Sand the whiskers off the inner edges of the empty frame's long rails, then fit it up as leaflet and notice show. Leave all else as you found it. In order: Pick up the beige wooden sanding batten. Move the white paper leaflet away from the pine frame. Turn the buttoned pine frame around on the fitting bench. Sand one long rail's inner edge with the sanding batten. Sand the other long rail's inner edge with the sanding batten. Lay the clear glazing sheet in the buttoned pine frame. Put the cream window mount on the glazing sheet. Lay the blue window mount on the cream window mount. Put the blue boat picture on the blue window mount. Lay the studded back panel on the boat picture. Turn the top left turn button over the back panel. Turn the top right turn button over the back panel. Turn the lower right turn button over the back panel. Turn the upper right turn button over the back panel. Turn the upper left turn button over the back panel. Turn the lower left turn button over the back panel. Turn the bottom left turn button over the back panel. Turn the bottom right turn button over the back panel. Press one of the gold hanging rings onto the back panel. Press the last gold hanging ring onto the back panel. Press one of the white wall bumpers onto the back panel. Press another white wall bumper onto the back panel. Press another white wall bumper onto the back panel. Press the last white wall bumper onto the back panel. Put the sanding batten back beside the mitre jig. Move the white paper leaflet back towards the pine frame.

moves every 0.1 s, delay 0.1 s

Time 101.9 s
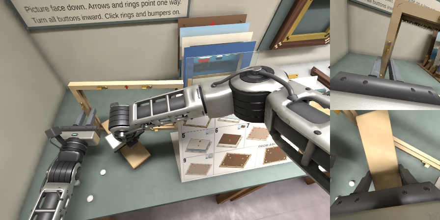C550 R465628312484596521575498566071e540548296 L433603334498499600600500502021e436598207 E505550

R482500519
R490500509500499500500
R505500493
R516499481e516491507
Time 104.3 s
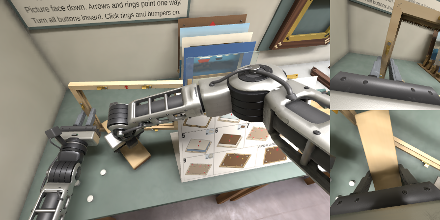C550 R466628312486597519575498566071e539548296 L433603334498499600600500502021e436598207 E505550

R483500519
R490500509
R505500493
R516499481
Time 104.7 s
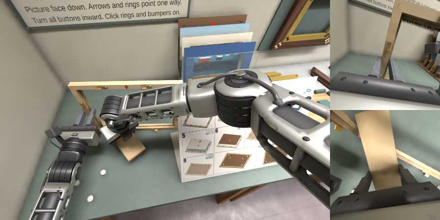C550 R461628319487597519575497566071e534549294 L433603334498499600600500502021e436598207 E505550

R517499481
R509499490
R494500507499500499500
R483500520
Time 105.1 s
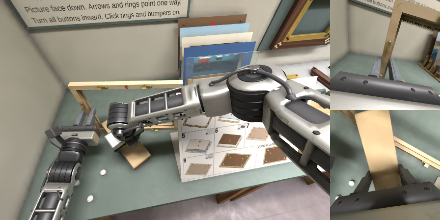C550 R466628312486597519574498567071e539548295 L433603334498499600600500502021e436598207 E505550

R483500519
R491500509
R505500493
R516499481500500500500
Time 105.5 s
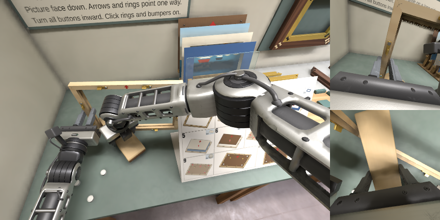C550 R460628319487598518575498566071e533549294 L433603334498499600600500502021e436598207 E505550

R517499481
R509499491
R494500507
R483501519
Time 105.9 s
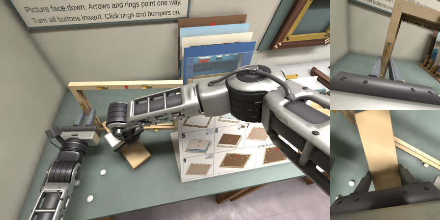C550 R466628312487597518575498566071e540547296 L433603334498499600600500502021e436598207 E505550

R483501518
R491500510500500500500
R506500494
R517499481
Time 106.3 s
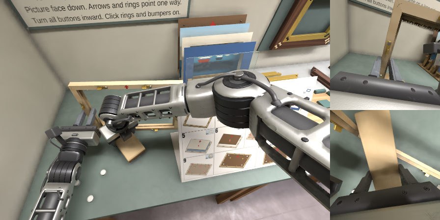C550 R460628318488598518575497566071e534549294 L433603334498499600600500502021e436598207 E505550

R517499481499499500500
R508499491
R494500507
R483500519500500499500
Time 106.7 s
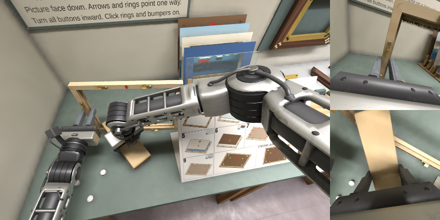C550 R466628313488598517575498566071e538548295 L433603334498499600600500502021e436598207 E505550

R483500518
R491500509500500500500
R505500493
R516500481
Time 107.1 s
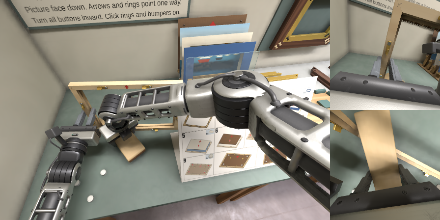C550 R461628318488598517575498566071e534549294 L433603334498499600600500502021e436598207 E505550

R517499481
R509499491
R494500508499500499500
R483501519
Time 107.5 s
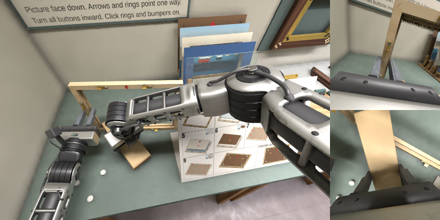C550 R466628312488598517575498566071e539548296 L433603334498499600600500502021e436598207 E505550

R484500517
R491501510
R496501504
hold
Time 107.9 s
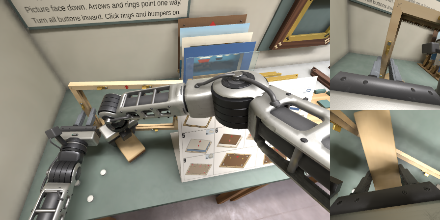C550 R460628319489598516575498566071e532549293 L433603334498499600600500502021e436598207 E505550

hold
R504501498498507499500
R510501496496516499500
R518502496497526499500
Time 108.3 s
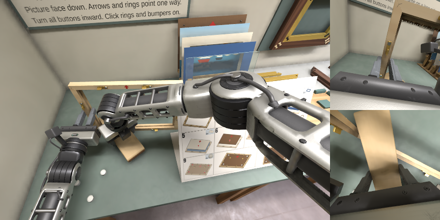C550 R460628319490598516578498563071e532549293 L433603334498499600600500502021e436598207 E505550

R522502496498531500500
R521502497498528500500e513498504
R516502498498521500500e508497503
R509502499499512500500
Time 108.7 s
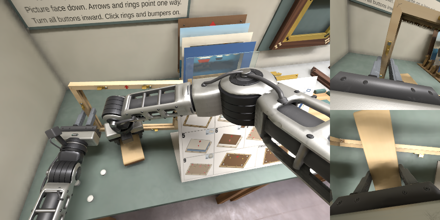C550 R468628317495598517596499529071e537548295 L433603334498499600600500502021e436598207 E505550

R505502500499505500500
hold
hold
R497502500498492500500
